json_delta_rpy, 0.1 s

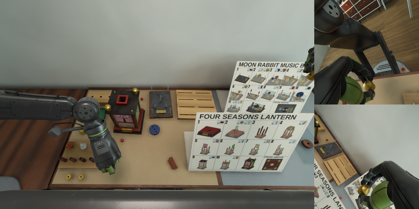R 351 -397 455, 0 0 -100, 92 40 0, 18, tips 15 28 124, 24 61 126, 6 61 126, -10 43 56, -22 42 51. L 202 172 157, 0 0 -100, 92 40 0, 18, tips 14 -28 125, 24 -60 126, 7 -61 125, -10 -43 56, -22 -42 51. Base. Head 0 55. Camera 92 -2 681, 57 0 -82, 0 -100 0

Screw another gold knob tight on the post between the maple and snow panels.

{"right": {"position": {"x": -1.2, "y": 0.0, "z": 0.3}, "grip": 0.03}, "left": {"position": {"x": -1.0, "y": 0.0, "z": 0.2}, "grip": 0.03}, "base": {"forward": 12.5, "left": 6.7, "turn_left": 0.0}}
